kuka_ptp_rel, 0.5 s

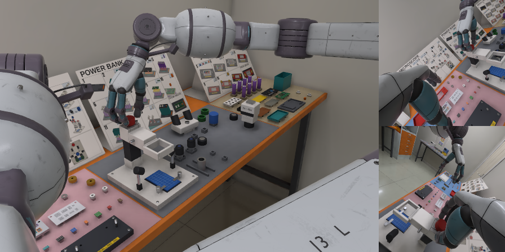R joints 111 15 -77 65 106 -70 -51, 830 125 192, 1 1 -100, -11 99 1, 37, tips 21 30 153, 30 87 155, 6 87 155. L joints 98 75 -65 107 79 -60 12, 726 419 225, 0 0 -100, -94 34 0, 119, tips 22 14 152, 30 -130 154, 6 -130 154. Torso joints 406. Base. Camera 129 645 608, 59 -66 -47, -75 -66 -2

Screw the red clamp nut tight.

R: PTP_REL {A1 0.63, A2 -6.30, A3 1.77, A4 -12.04, A5 3.77, A6 -13.59, A7 -21.30}
R: GRIP(26.8)
R: SET_thumb({thumb_x -0.1, thumb_y 8.0, thumb_z -0.5})
R: SET_index({index_x 0.0, index_y -2.1, index_z 0.0})
R: SET_middle({middle_x -0.1, middle_y -4.7, middle_z -0.9})
L: PTP_REL {A1 0.09, A2 -0.11, A3 0.01, A4 0.15, A5 -0.21, A6 -0.19, A7 0.25}
